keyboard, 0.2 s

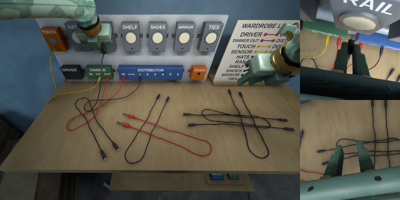R 313 266 351, -1 86 51, 100 1 0, 26. L -191 251 543, -1 86 52, 100 1 0, 10. Base. Head 0 45. Camera 472, 0 71 71, 100 0 0

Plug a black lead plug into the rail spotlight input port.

L> d1 f1 w5 x10
